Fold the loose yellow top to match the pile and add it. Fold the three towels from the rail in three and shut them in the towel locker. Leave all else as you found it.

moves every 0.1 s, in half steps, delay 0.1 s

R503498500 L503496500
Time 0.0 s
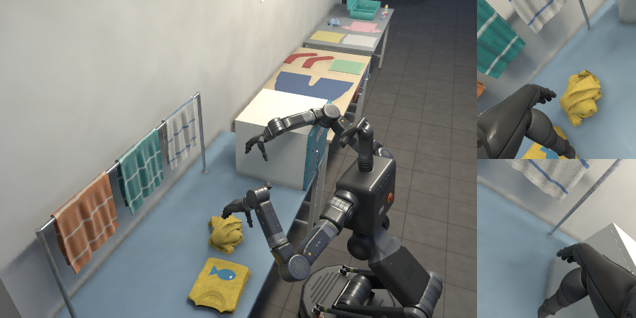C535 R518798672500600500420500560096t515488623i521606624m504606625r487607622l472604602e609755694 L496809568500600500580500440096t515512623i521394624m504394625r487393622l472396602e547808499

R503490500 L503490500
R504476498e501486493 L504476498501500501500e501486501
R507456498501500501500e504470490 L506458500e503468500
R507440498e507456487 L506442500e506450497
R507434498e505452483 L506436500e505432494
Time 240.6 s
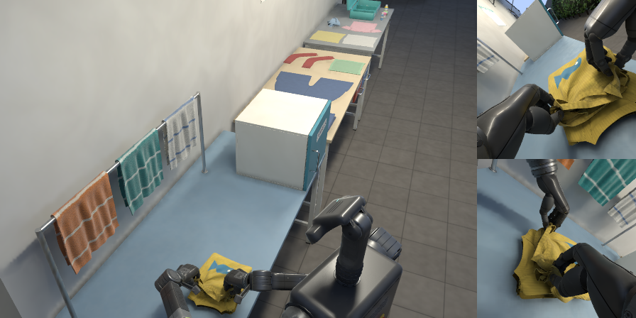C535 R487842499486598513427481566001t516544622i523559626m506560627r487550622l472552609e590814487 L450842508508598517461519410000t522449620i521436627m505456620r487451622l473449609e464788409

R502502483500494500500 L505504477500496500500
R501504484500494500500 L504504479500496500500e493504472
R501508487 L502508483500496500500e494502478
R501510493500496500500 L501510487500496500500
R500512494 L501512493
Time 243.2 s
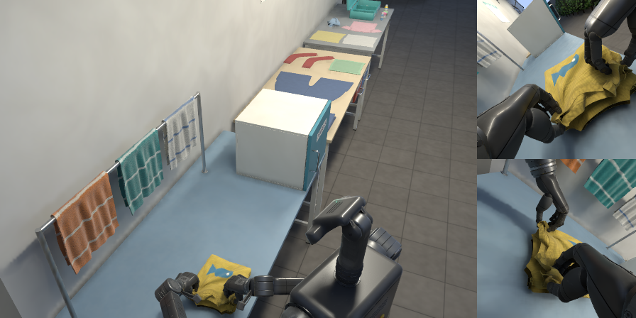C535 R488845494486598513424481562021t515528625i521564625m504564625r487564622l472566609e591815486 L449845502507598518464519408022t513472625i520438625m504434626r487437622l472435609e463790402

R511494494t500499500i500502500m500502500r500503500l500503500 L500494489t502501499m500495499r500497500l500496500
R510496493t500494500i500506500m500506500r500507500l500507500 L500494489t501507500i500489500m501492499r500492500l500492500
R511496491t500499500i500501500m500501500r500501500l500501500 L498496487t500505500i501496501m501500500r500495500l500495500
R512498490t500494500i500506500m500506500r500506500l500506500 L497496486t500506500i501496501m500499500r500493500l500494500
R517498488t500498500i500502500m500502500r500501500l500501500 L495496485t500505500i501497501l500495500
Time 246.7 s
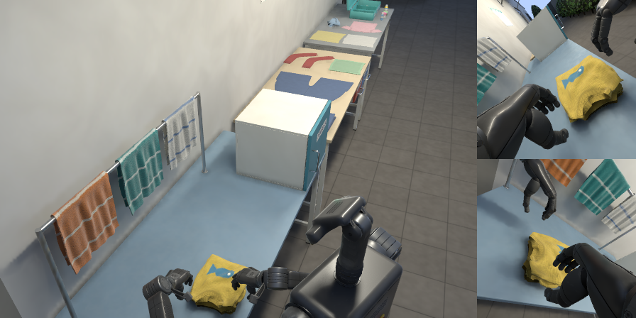C535 R498824486485598513423481561045t515517625i521577626m504577626r487578622l472579609e591815489 L443824488507598518466519408045t515483624i521423625m504423625r487423622l472421609e456784387

B530481552
B537477562
B542475570
B545473574
B543474573
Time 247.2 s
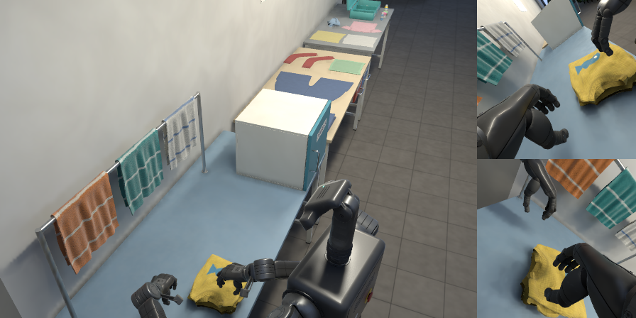C535 R483824491483598510413481546045t515517625i521577626m504577626r487578622l472579609e575815509 L429824483503598519483519403045t515483624i521423625m504423625r487423622l472421609e459784385

B541475569
B535479560
B528482549
B520487536
B511493519
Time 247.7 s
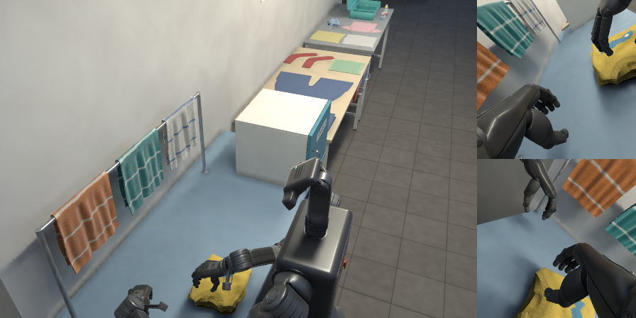C535 R461824492482598505405481525045t515517625i521577626m504577626r487578622l472579609e548815531 L411824472499598519506519402045t515483624i521423625m504423625r487423622l472421609e464784383

hold
hold
hold
hold
hold
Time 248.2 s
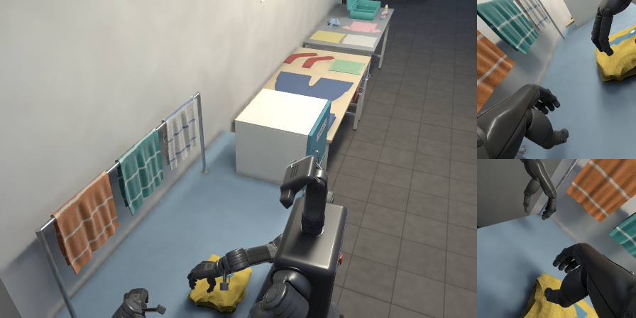C535 R459824491481598505404481521045t515517625i521577626m504577626r487578622l472579609e544815533 L409824469498598519509519402045t515483624i521423625m504423625r487423622l472421609e465784383

hold
hold
hold
hold
R504498507497504503500 L503498500503496497500
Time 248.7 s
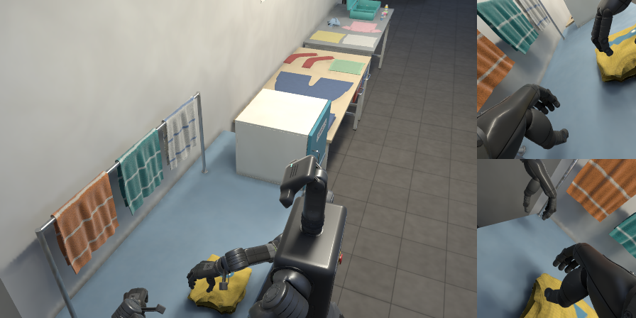C535 R459824492482598505404481521045t515517625i521577626m504577626r487578622l472579609e544815533 L409824470498598519509519402045t515483624i521423625m504423625r487423622l472421609e464784383

R503498514493506504500t500501500i500499500r500499500 L501498499505490494500t500499500l500501500
R505498524489510506500 L500496497510482493500i500501500m500501500
R505496527488514507500t500502500m500499500l500499500 L500496497512476490500i500500501m500499500r500501500
R505494532485518510500t500501500 L498494496515472487500t500495500i500503500m500501500
R503494535482520510500t500501500i500499500r500499500 L498494496518470484500t500499500i500502500m500502500l500501500
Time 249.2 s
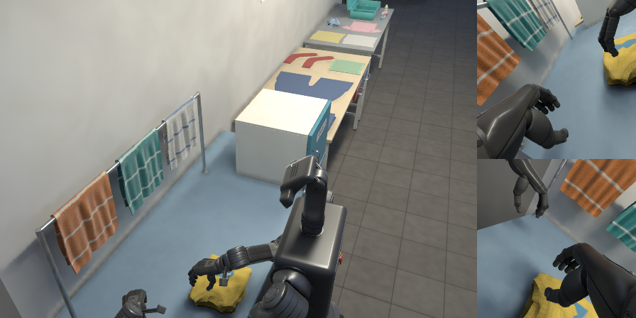C535 R459824495478598500406479528043t515518625i521576626m504576626r487577622l472579609e547816535 L409824469501597524520524405044t515482624i521424626m504423625r487423622l472421609e467785381

R500492538481520512500m500499500 L496490496518468484500t500495499i500504499r500501500
R498490537481520512500t500501500r500498500l500499500 L497492494518468484500t500501500i500501500l500502500
R498490537481520512500i500499500m500499500 L496490496518468484500m500501500l500501500
R496490537482520510500l500498500 L496490496518468484500m500499500r500501500l500501500
R494488538482520510500t500501500i500499500m500499500 L494486497518466484500t500500501m500501500
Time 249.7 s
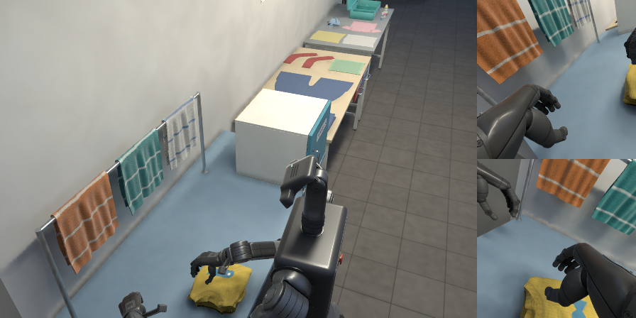C535 R458822504468594488416477549041t515519625i521575626m504575626r487575622l472577609e556817536 L408822468506591541550533420039t515480624i521426625m504425625r487425622l472423609e472789376

R491486538481520512500r500499500 L494486495518468484500t500499500m500502500r500502500l500501500
R490484537481520512500t500505499i500497499m500498499e513500501 L493484496518468484500t500495500i500503500m500501500
R488484536481522512500t500501500i500499500m500499500r500499500l500499500e507500498 L493484496518468484500t500499500i500501500m500501500l500501500
R487482534482522510500t500505500i500497500m500498500 L493482499518468484500m500501500
R484482534482520510500t499500500i500499500r500499500 L491480497518468484500t500501500i501500500r500501500l500502500
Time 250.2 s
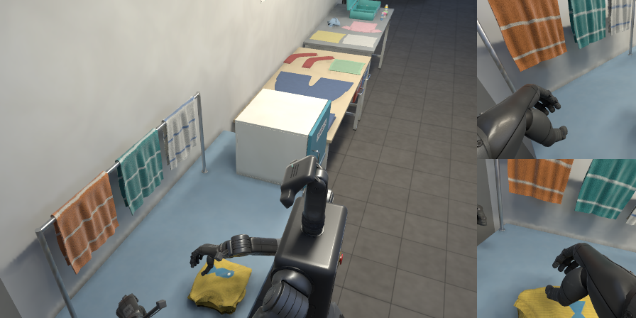C535 R455819511458589481426478564036t515522624i521572625m504573625r487574622l472576609e558817536 L406819468505584554572535440035t515478624i521428625m504427625r487427622l472424609e476790373

R483480536482520510500 L491480497518466484500i500501500m500501500
R481478535481520512500t500499500r500498500l501499500 L491480497518466484500t500499500m500501500r500501500
R481476535482520513500e490500502 L492478500518468484500
R480476533482520513500i500501500l500498500e482494516 L490476499518468484500t500499500i500501500m500501500r500501500l500501500
R477474536482522510500t500505499i500498500m500499500e479494513 L489474500519468482500t500495499i500503499
